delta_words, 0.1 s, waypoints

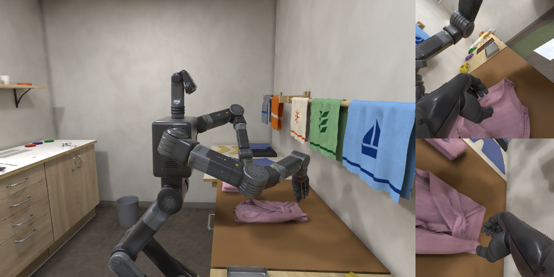R 422 491 1111, 8 98 -16, 30 13 95, 32, tips 15 23 124, 21 70 125, 4 70 125, -13 71 121, -28 73 109. L 195 492 1176, 2 97 -26, -5 26 97, 32, tips 15 -24 125, 21 -70 125, 4 -71 125, -13 -71 122, -28 -73 109. Base. Camera 1390, 0 18 98, 100 1 0

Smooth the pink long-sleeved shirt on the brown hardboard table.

R left 21 up 17 near 13 tipnear 1 close 1t500500500i500500500m500500500r500500500l500500500 L right 10 up 14 away 28 tipaway 0 close 1t500500500i500500500m500500500r500500500l500500500 B500500500
